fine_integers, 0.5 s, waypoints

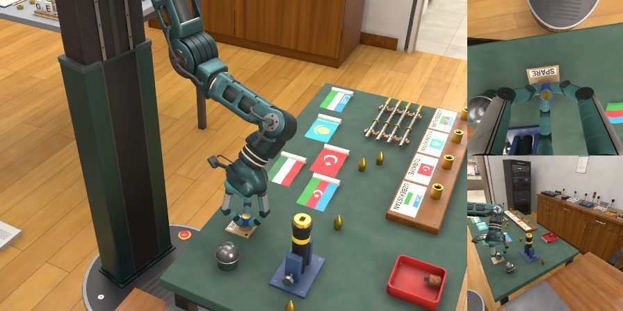R 446 -84 33, 0 0 -100, 42 91 0, 18, tips 0 -16 152, 17 10 152, -14 8 152. Camera 1041 -802 870, -54 61 -58, 75 66 -1
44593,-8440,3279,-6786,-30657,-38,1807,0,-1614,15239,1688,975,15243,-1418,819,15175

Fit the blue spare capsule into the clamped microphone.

44852,-8464,6895,-6792,-30740,66,307,0,-437,14713,177,26,14392,-103,68,14468
